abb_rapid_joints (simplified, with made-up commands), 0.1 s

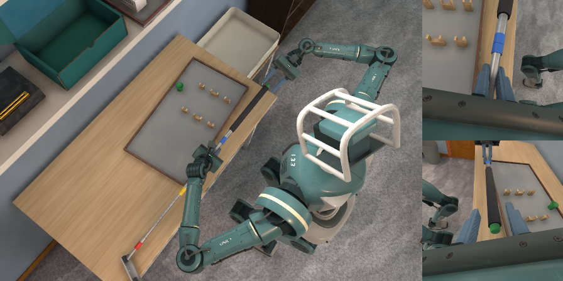R joints 34 89 -40 117 -34 55 -101, 375 -232 202, 14 88 -46, 92 6 39, 45. L joints 61 63 -75 122 -80 45 -47, 389 101 105, 10 -75 -66, -99 -2 -14, 12. Torso joints 296. Base. Camera 149 535 1420, 20 -32 -93, -78 -62 5
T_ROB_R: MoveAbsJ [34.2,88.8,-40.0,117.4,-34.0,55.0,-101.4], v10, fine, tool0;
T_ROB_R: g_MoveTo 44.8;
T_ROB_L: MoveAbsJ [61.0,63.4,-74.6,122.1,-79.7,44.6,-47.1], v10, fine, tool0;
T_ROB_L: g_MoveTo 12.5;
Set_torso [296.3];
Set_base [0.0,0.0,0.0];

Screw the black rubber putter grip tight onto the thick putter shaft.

T_ROB_R: MoveAbsJ [31.3,85.7,-41.8,108.4,-23.9,62.5,-114.0], v400, fine, tool0;
T_ROB_L: MoveAbsJ [61.1,63.3,-74.5,121.9,-79.3,45.0,-47.6], v20, fine, tool0;
T_ROB_L: g_MoveTo 0.0;
Set_base [-0.3,0.1,0.0];
